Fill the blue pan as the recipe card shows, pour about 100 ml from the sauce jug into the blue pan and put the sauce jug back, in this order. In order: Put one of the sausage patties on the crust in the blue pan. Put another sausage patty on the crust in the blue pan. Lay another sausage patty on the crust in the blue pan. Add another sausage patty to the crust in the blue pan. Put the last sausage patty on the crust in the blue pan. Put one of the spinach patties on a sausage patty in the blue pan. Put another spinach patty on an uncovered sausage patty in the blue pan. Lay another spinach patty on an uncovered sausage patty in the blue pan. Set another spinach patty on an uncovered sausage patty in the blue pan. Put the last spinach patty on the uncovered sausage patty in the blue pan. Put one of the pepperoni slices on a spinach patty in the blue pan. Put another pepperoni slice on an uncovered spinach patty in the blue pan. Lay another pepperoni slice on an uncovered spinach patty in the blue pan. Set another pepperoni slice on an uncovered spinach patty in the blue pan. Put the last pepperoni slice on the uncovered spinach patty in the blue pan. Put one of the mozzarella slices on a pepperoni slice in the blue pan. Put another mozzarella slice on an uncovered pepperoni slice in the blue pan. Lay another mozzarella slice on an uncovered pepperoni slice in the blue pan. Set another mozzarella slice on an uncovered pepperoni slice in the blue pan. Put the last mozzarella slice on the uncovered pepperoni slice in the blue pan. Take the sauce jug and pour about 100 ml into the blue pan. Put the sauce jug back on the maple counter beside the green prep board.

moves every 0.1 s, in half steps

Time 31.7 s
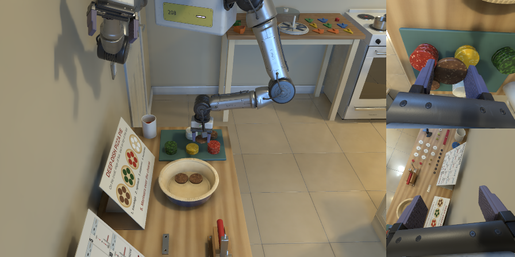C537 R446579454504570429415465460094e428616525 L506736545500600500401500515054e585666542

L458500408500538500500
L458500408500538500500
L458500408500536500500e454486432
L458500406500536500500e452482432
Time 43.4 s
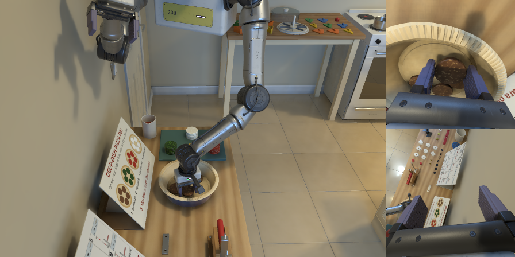C537 R446579454504570429415465460094e428616525 L492750480500600501405500470053e553663518

L500540500
L500526498
L500518500498500500510
L500508500500500500508
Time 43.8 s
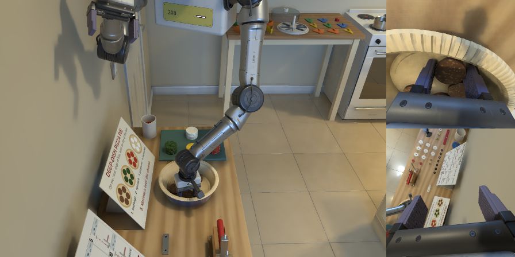C537 R446579453504570429415465460094e428616525 L492755480500600500405500470053e548663519

L500502500500500500500
hold
hold
hold
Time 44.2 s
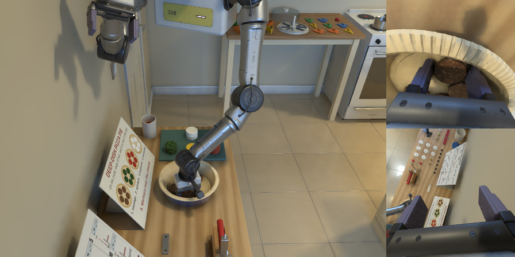C537 R446579453504570429415465460094e428616525 L492755480500600500405500470061e548663519

hold
hold
L500484502
L500464504
L502436512
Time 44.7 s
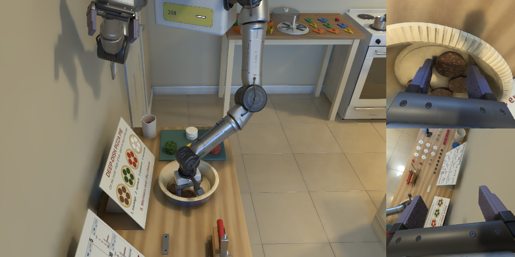C537 R446579453504570429415465460094e428616525 L492750480500600500405500470061e551663519

L504420524500500500508e566492494
L514430550
L522454576502502500500
L528478598502502500500
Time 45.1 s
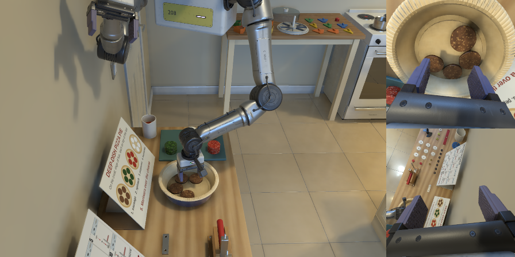C537 R446579454504570429415466460094e428616525 L495737493500600500404500471069e565663521

L528494604500502500500
L530500606500504500500e552506546
L530502604e550504544
L532502602e546504546
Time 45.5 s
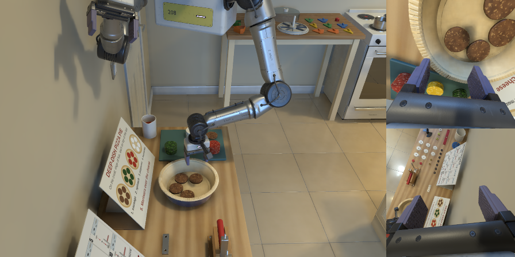C537 R446579453504570429415465460094e428616525 L502736515500600499404500473069e577664530

L532502604502502500500e542504548
L530500604502504500500e540502548
L530500602500504500500e536502550
L530500604e534500550
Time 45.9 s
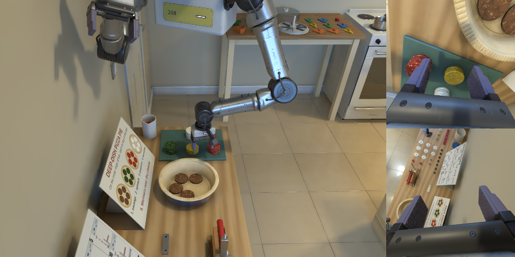C537 R446579453504570429415466460094e428616525 L509736537500600500403500475069e585665541

L530502604500502500500
L530502602500504500500
L530502602
L530506600500502500500e524496550
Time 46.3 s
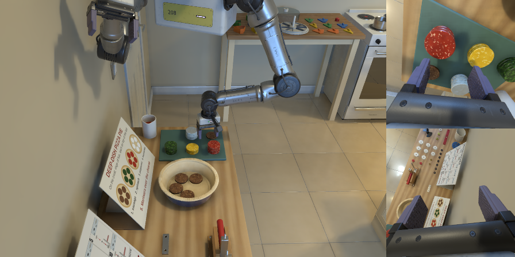C537 R446579453504570429415466460094e428616525 L515737559500600500403500477069e592665553

L530516598e518496548
L526528586500502500500e510498546
L520536572e502502540
L514530550
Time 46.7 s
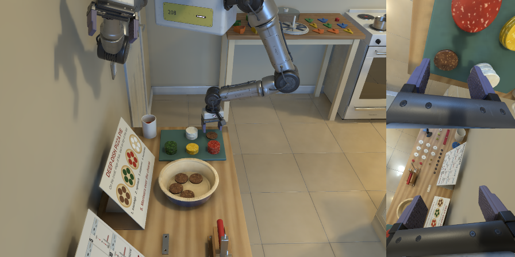C537 R446579454504570429415465460094e428616525 L521743576500600500403500478069e595664562

L510520530
L506510514
hold
hold
hold
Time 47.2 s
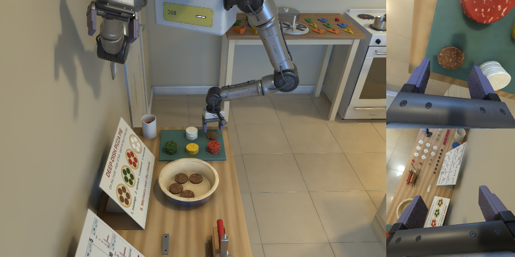C537 R446579453504570429415465460094e428616525 L521745579500600500403500478069e595664565

L498516500500500500497
L498534500500500500496
L498542500
L500540498500500500497
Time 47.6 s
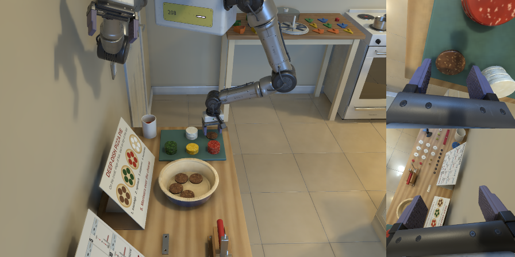C537 R446579454504570429415465460094e428616525 L521750579500600500403500478065e592666566

L500530498
L498518500502500500497
L500510500
L502504500500500500497
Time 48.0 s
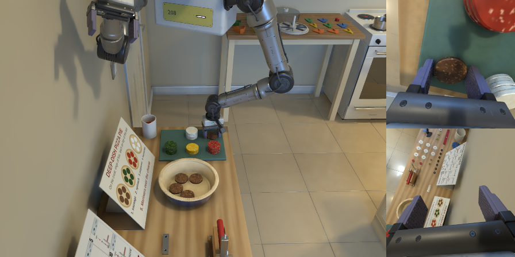C537 R446579453504570429415465460094e428616525 L521755579500600500403500478059e590667566

hold
L500498500500500500497
hold
L500500500
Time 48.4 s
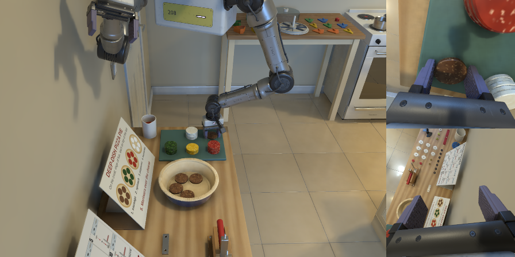C537 R446579453504570429415465460094e428616525 L521755579500600500403500478054e590667566

hold
hold
hold
L500484500
L500464498e514492490
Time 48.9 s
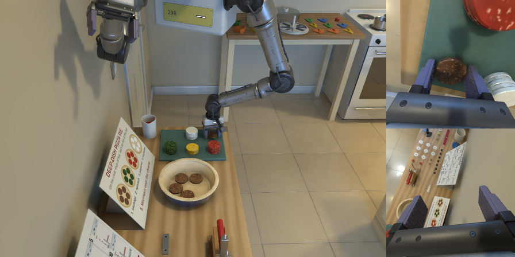C537 R446579454504570429415465460094e428616525 L521753579500600500403500478054e591666566

L498442486e522488482
L494426468e524486476
L490430444500506500500e518488460
L486446422500510500500e508492446
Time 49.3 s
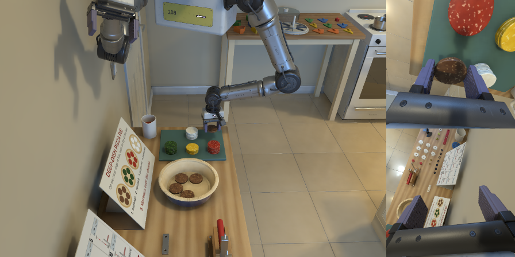C537 R446579454504570429415465460094e428616525 L520739570500600500402500480054e595664560

L482470404500514500500e496496436
L482490398500518500500e488496432
L482500396500522500500e482496430
L482500396498522500500e480494432
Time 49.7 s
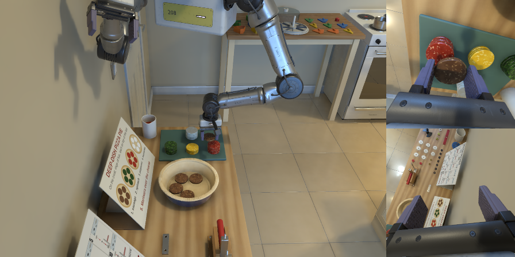C537 R446579453504570429415465460094e428616525 L516736549500600500400500494054e593663546

L482500396498520500500e480490434
L482500398500520500500e478488436
L482500396500520500500e476488438
L482500396500520500500
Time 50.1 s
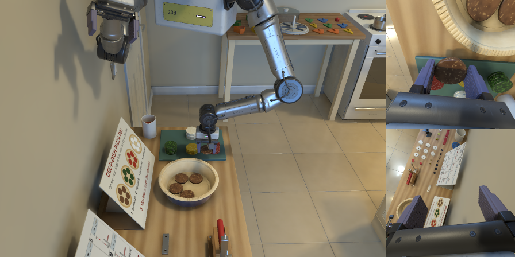C537 R446579453504570429415465460094e428616525 L512736527500600500400500509054e588661533

L482500398500520500500
L482498398500520500500
L482498398500520500500
L482500398500520500500
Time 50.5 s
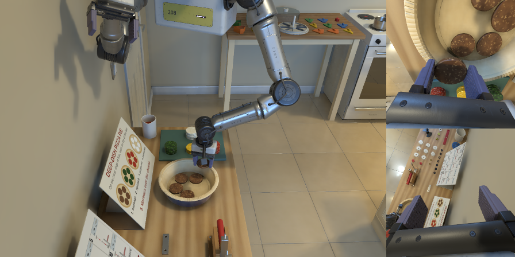C537 R446579453504570429415465460094e428616525 L508736505500600500403500524054e582658521

L484502408500518500500e466484452
L486504422500516500500
L492508446500512500500
L494510468
